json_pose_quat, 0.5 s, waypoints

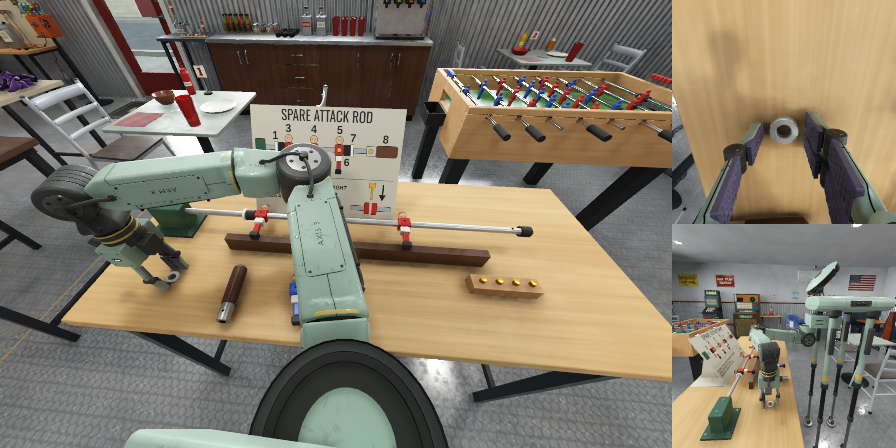R 466 431 20, -1 -6 -100, 100 1 -1, 46. Base. Camera 235 8 494, 67 7 -74, 10 -99 0
{"arm": {"position": [0.466, 0.431, 0.020], "rotation": [0.021, 0.702, 0.711, -0.025], "gripper": 0.046}, "base": [0.000, 0.000, 0.000]}

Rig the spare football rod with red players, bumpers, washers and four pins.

{"arm": {"gripper": 0.026}}
